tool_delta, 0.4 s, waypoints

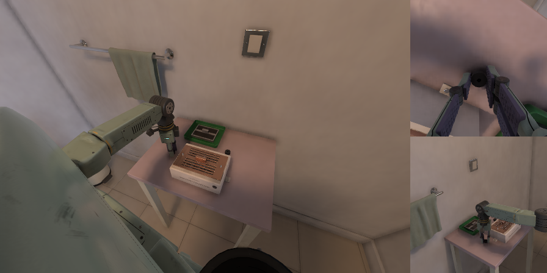R -159 530 472, -1 100 0, -12 0 99, 25. Base. Camera 555, 0 68 73, 100 0 0

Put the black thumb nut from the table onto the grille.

R489486439500500482496 B500500500
